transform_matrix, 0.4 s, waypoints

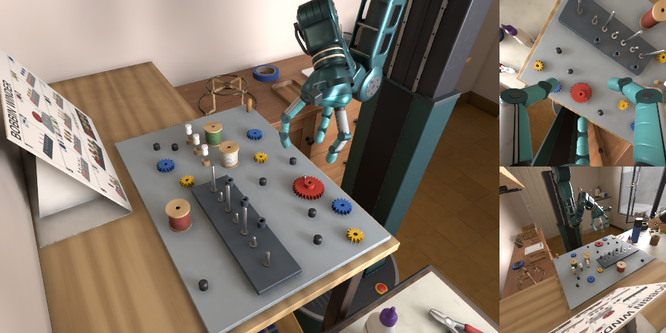R 348 130 1086, 25 12 -96, 6 -99 -11, 88, tips 0 -52 153, 45 26 153, -45 26 153. Base. Camera 761 565 1537, -39 -64 -66, -86 51 1
matrix: 0.967 0.061 0.249 0.348 0.032 -0.992 0.119 0.130 0.254 -0.107 -0.961 1.086; gripper: 0.088; thumb: 0.000 -0.052 0.153; index: 0.045 0.026 0.153; middle: -0.045 0.026 0.153
base: 0.000 0.000 0.000

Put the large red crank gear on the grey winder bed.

matrix: 0.999 0.031 0.024 0.328 0.031 -0.999 0.007 0.118 0.024 -0.006 -1.000 0.988; gripper: 0.089; thumb: 0.000 -0.053 0.152; index: 0.046 0.026 0.153; middle: -0.046 0.026 0.153
